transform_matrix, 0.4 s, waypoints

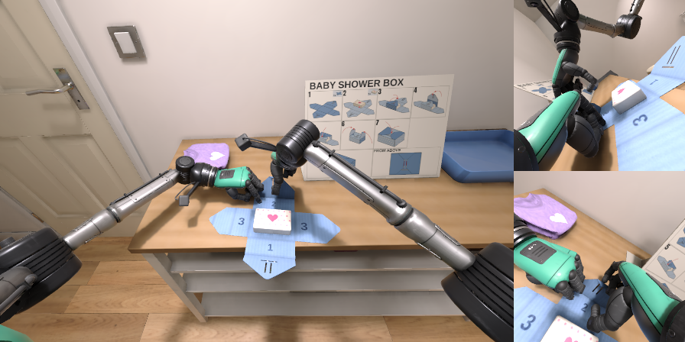R 566 90 62, -11 12 -99, 98 17 -9, 29, tips 16 17 107, 16 78 108, 6 43 75, -10 40 66, -21 39 59. L 544 133 10, 9 -59 -80, -12 79 -60, 0, tips 21 -44 81, 17 -48 125, 6 -44 75, -10 -40 66, -23 -39 60. Base. Camera 167 22 470, 72 21 -66, 24 -97 -4
right matrix: -0.158 0.982 -0.106 0.566 0.978 0.171 0.119 0.090 0.135 -0.085 -0.987 0.062; gripper: 0.029; thumb: 0.016 0.017 0.107; index: 0.016 0.078 0.108; middle: 0.006 0.043 0.075; ring: -0.010 0.040 0.066; little: -0.021 0.039 0.059
left matrix: -0.989 -0.116 0.086 0.544 -0.145 0.793 -0.592 0.133 0.001 -0.598 -0.801 0.010; gripper: 0.000; thumb: 0.021 -0.044 0.081; index: 0.017 -0.048 0.125; middle: 0.006 -0.044 0.075; ring: -0.010 -0.040 0.066; little: -0.023 -0.039 0.060
base: 0.000 0.000 0.000

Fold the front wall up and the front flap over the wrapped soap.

right matrix: -0.157 0.986 -0.053 0.560 0.981 0.162 0.105 0.078 0.113 -0.036 -0.993 0.087; thumb: 0.017 0.017 0.107; middle: 0.006 0.043 0.074; ring: -0.010 0.040 0.065
left matrix: -0.989 -0.118 0.085 0.544 -0.145 0.794 -0.590 0.133 0.002 -0.596 -0.803 0.007; index: 0.017 -0.050 0.125; little: -0.023 -0.039 0.061
